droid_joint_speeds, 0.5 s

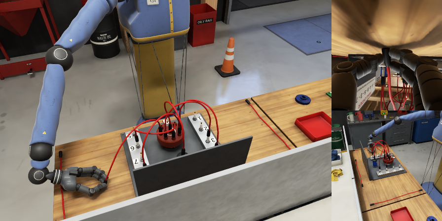R joints 70 43 -117 31 -5 81 -38, 917 -537 29, 11 86 -50, -99 13 1, 8, tips 0 -16 176, 15 13 177, -15 16 177. Torso joints 838. Base. Camera 1593 -407 1003, -72 20 -67, 30 95 -4

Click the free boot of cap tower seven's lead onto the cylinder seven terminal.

[0.03, 0.02, -0.01, 0.05, -0.01, -0.03, 0.00, 1.00, 0.000, 0.001, 0.001, 0.000, 0.001, 0.001, 0.000, 0.001, 0.001, 0.000, 0.000, 0.000, 0.000]
